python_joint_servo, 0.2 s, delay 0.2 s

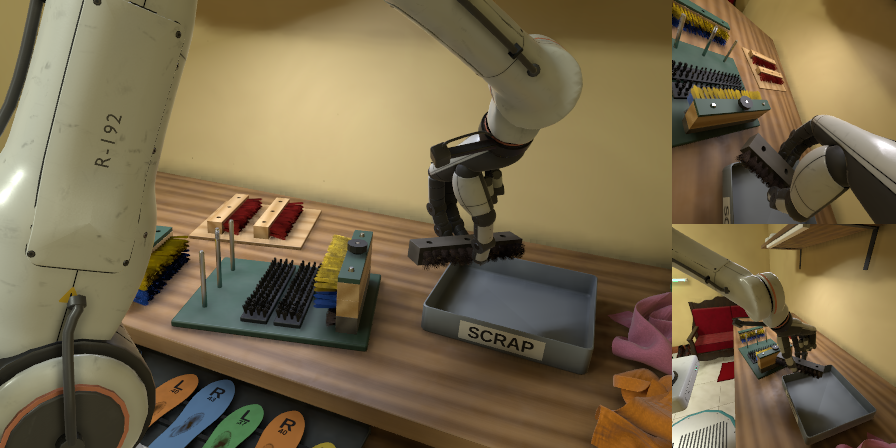R joints 32 12 105 30 57 -121, 609 -203 140, 17 -18 -97, 73 68 0, 42, tips 22 34 176, 33 98 178, 9 98 178, -14 60 80, -31 59 72. Torso joints 461. Base. Camera -147 -295 461, 86 35 -38, 39 -92 4
arm.servo_j([0.559, 0.210, 1.830, 0.523, 0.994, -2.120])
arm.gripper.move(0.042)
arm.move_thumb(0.022, 0.034, 0.176)
arm.move_index(0.033, 0.098, 0.178)
arm.move_middle(0.009, 0.098, 0.178)
arm.move_ring(-0.014, 0.060, 0.080)
arm.move_little(-0.031, 0.059, 0.072)
torso.move(0.461)
base.move(0.000, 0.000, 0.000)

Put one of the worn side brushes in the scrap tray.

arm.servo_j([0.623, 0.345, 1.761, 0.597, 0.807, -1.997])
arm.gripper.move(0.028)
arm.move_thumb(0.023, 0.051, 0.173)
arm.move_index(0.032, 0.089, 0.176)
arm.move_middle(0.008, 0.087, 0.175)
arm.move_ring(-0.014, 0.060, 0.079)
arm.move_little(-0.030, 0.059, 0.073)
